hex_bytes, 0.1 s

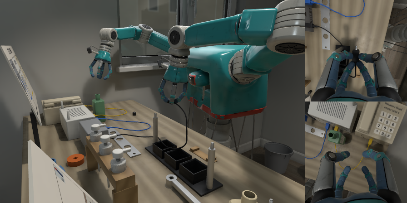R -271 153 1046, -23 94 -26, -11 24 96, 45, tips 0 -29 123, 29 0 124, 0 29 123, -29 0 123. L 66 189 700, -12 98 18, 15 -16 98, 16, tips 0 17 122, 18 0 122, 0 -13 121, -9 0 122. Base. Camera 351, 0 27 96, 100 1 0

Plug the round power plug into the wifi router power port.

800800800800800800A4880080080080080080080080080080080080088E8BD8568398216E2FD1800800800800800800800800800800800800800800800
